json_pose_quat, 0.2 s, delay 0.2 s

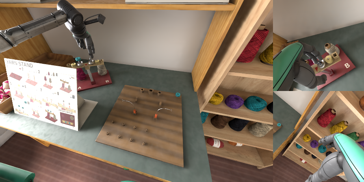R 352 -371 435, 0 1 -100, 100 0 0, 96, tips 15 -12 123, 21 106 124, 4 106 125, -13 107 122, -28 104 102. L 624 379 250, 0 1 -100, -87 -49 -1, 37, tips 14 -21 124, 24 -73 125, 6 -73 125, -10 -40 65, -21 -39 59. Base. Head 12 39. Camera 126 18 509, 70 17 -70, 21 -98 -2
{"right": {"position": [0.352, -0.371, 0.435], "rotation": [0.002, -0.708, -0.706, -0.001], "gripper": 0.096, "thumb": [0.015, -0.012, 0.123], "index": [0.021, 0.106, 0.124], "middle": [0.004, 0.106, 0.125], "ring": [-0.013, 0.107, 0.122], "little": [-0.028, 0.104, 0.102]}, "left": {"position": [0.624, 0.379, 0.250], "rotation": [0.004, -0.862, 0.506, 0.001], "gripper": 0.037, "thumb": [0.014, -0.021, 0.124], "index": [0.024, -0.073, 0.125], "middle": [0.006, -0.073, 0.125], "ring": [-0.010, -0.040, 0.065], "little": [-0.021, -0.039, 0.059]}, "base": [0.000, 0.000, 0.000], "head": [0.214, 0.675]}

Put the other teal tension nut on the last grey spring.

{"left": {"position": [0.626, 0.275, 0.236], "rotation": [0.002, -0.779, 0.627, 0.003], "thumb": [0.015, -0.021, 0.125], "index": [0.024, -0.072, 0.125], "ring": [-0.010, -0.040, 0.066], "little": [-0.021, -0.040, 0.059]}, "head": [0.217, 0.675]}
